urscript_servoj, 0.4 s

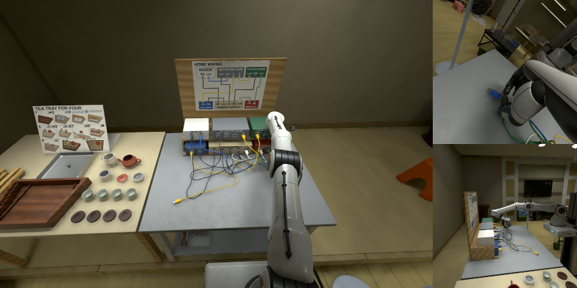R joints 15 76 31 -85 154 89, 624 -241 31, -17 -3 -98, -97 -16 17, 0, tips 24 53 154, 26 80 156, 9 63 96, -14 58 85, -30 57 77. Torso joints 520. Base. Head -2 42. Camera 27 152 794, 74 -3 -67, -3 -100 0
servoj([0.2546, 1.3348, 0.5477, -1.4755, 2.6869, 1.5611])
rq_move(255)
set_thumb([0.024, 0.053, 0.154])
set_index([0.026, 0.080, 0.156])
set_middle([0.009, 0.063, 0.096])
set_ring([-0.014, 0.058, 0.085])
set_little([-0.030, 0.057, 0.077])
set_torso([0.520])
set_base([0.000, 0.000, 0.0000])
set_head([-0.0344, 0.7320])

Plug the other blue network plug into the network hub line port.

servoj([0.2723, 1.1049, 0.9115, -0.9947, 2.1312, 2.0965])
rq_move(235)
set_thumb([0.024, 0.044, 0.154])
set_index([0.024, 0.089, 0.156])
set_middle([0.009, 0.062, 0.103])
set_ring([-0.014, 0.058, 0.093])
set_little([-0.031, 0.056, 0.083])
set_base([0.000, 0.000, -0.0001])
